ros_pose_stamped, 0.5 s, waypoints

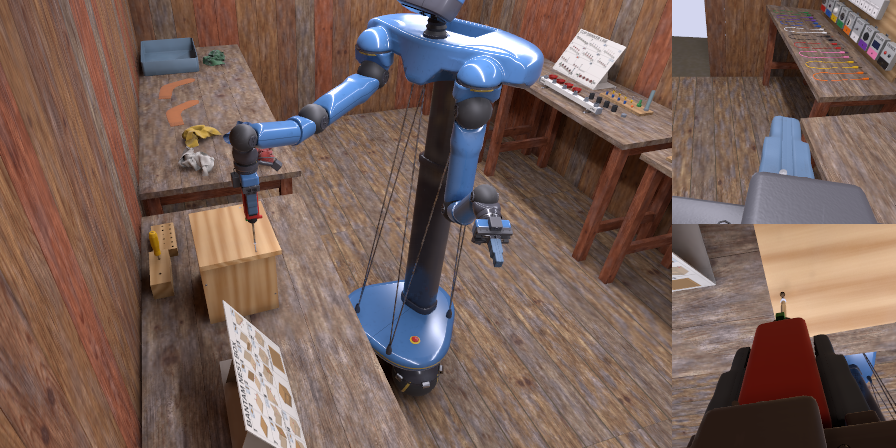R 741 -80 449, -1 0 -100, -40 -92 0, 46. L 405 561 442, 67 69 -27, 72 -70 0, 0. Base. Camera 1413 987 1300, -56 -58 -60, -73 69 2
right_pose: {position: {x: 0.7413, y: -0.0803, z: 0.4487}, orientation: {x: 0.979, y: -0.206, z: -0.003, w: 0.001}}
right_gripper: {position: 0.0460}
left_pose: {position: {x: 0.4051, y: 0.5608, z: 0.4423}, orientation: {x: -0.733, y: -0.309, z: -0.558, w: 0.236}}
left_gripper: {position: 0.0000}
base: {forward: 0.0000, left: 0.0000, turn_left: 0.000}

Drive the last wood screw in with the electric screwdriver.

right_pose: {position: {x: 0.7407, y: -0.0807, z: 0.4336}, orientation: {x: 0.979, y: -0.206, z: -0.003, w: 0.001}}
right_gripper: {position: 0.0362}
left_pose: {position: {x: 0.4047, y: 0.5606, z: 0.4425}, orientation: {x: -0.733, y: -0.309, z: -0.558, w: 0.236}}
base: {forward: -0.0001, left: 0.0000, turn_left: 0.000}
